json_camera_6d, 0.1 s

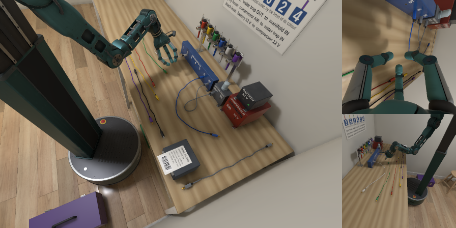R 2 -299 884, 47 81 34, -4 41 -91, 31, tips 0 -24 152, 21 12 153, -20 12 153. Base. Camera 1432, 9 -54 -84
{"arm": {"position": [0.002, -0.299, 0.884], "rotation": [0.884, -0.412, -0.222, -0.039, 0.408, -0.912], "gripper": 0.031, "thumb": [0.000, -0.024, 0.152], "index": [0.021, 0.012, 0.153], "middle": [-0.020, 0.012, 0.153]}, "base": [0.000, 0.000, 0.000]}

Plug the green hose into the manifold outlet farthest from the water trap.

{"arm": {"position": [-0.035, -0.319, 0.902], "rotation": [0.852, -0.303, -0.427, -0.282, 0.422, -0.862], "gripper": 0.031, "thumb": [0.000, -0.024, 0.152], "index": [0.021, 0.012, 0.153], "middle": [-0.021, 0.012, 0.153]}, "base": [0.000, 0.000, 0.000]}
